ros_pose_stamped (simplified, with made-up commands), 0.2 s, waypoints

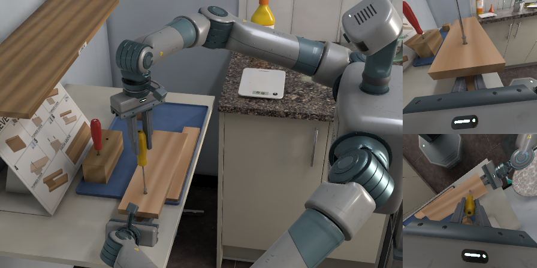R 610 100 266, 0 -2 -100, 65 76 -1, 27. L 609 104 30, 2 -91 -40, -100 -3 0, 18. Base. Camera 201 1258 1136, 18 -81 -56, -98 -21 0
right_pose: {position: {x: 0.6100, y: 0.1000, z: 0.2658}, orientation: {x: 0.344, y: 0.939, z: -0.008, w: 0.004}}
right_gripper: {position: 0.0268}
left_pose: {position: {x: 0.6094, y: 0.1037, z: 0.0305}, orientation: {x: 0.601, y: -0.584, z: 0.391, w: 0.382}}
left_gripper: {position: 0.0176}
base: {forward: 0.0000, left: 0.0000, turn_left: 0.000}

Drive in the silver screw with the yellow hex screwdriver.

right_pose: {position: {x: 0.6104, y: 0.1002, z: 0.2644}, orientation: {x: 0.767, y: 0.642, z: -0.001, w: 0.005}}
right_gripper: {position: 0.0169}
left_pose: {position: {x: 0.6097, y: 0.1038, z: 0.0295}, orientation: {x: 0.607, y: -0.582, z: 0.390, w: 0.375}}
left_gripper: {position: 0.0000}
base: {forward: 0.0000, left: -0.0005, turn_left: 0.000}
